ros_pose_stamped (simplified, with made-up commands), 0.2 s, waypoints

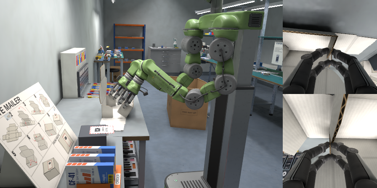R 589 -195 76, 64 -3 -77, 4 100 0, 0, tips 19 -6 146, 18 7 146, -18 5 145, -18 -4 144. L 543 19 85, 54 -2 -84, 4 100 0, 0, tips 18 5 147, 18 -9 146, -18 -4 146, -18 7 146. Base. Camera 639 1259 478, -16 -95 -26, -99 16 3
right_pose: {position: {x: 0.5886, y: -0.1952, z: 0.0758}, orientation: {x: 0.019, y: 0.941, z: -0.007, w: 0.339}}
right_gripper: {position: 0.0000}
right_thumb: {thumb_x: 0.0186, thumb_y: -0.0056, thumb_z: 0.1460}
right_index: {index_x: 0.0184, index_y: 0.0073, index_z: 0.1461}
right_middle: {middle_x: -0.0184, middle_y: 0.0050, middle_z: 0.1454}
right_ring: {ring_x: -0.0184, ring_y: -0.0035, ring_z: 0.1441}
left_pose: {position: {x: 0.5427, y: 0.0187, z: 0.0851}, orientation: {x: 0.018, y: 0.959, z: -0.007, w: 0.283}}
left_gripper: {position: 0.0000}
left_thumb: {thumb_x: 0.0178, thumb_y: 0.0052, thumb_z: 0.1466}
left_index: {index_x: 0.0184, index_y: -0.0087, index_z: 0.1465}
left_middle: {middle_x: -0.0184, middle_y: -0.0040, middle_z: 0.1457}
left_ring: {ring_x: -0.0184, ring_y: 0.0068, ring_z: 0.1458}
base: {forward: 0.0000, left: 0.0000, turn_left: 0.000}

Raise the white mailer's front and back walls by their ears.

right_pose: {position: {x: 0.5893, y: -0.1949, z: 0.0655}, orientation: {x: 0.018, y: 0.945, z: -0.006, w: 0.326}}
right_thumb: {thumb_x: 0.0192, thumb_y: 0.0133, thumb_z: 0.1351}
right_index: {index_x: 0.0179, index_y: -0.0194, index_z: 0.1306}
right_middle: {middle_x: -0.0184, middle_y: -0.0214, middle_z: 0.1297}
right_ring: {ring_x: -0.0184, ring_y: 0.0220, ring_z: 0.1297}
left_pose: {position: {x: 0.5556, y: 0.0180, z: 0.0781}, orientation: {x: 0.017, y: 0.969, z: -0.008, w: 0.246}}
left_gripper: {position: 0.0008}
left_thumb: {thumb_x: 0.0181, thumb_y: -0.0074, thumb_z: 0.1401}
left_index: {index_x: 0.0184, index_y: 0.0084, index_z: 0.1380}
left_middle: {middle_x: -0.0184, middle_y: 0.0109, middle_z: 0.1375}
left_ring: {ring_x: -0.0184, ring_y: -0.0086, ring_z: 0.1383}
base: {forward: 0.0002, left: 0.0001, turn_left: 0.001}
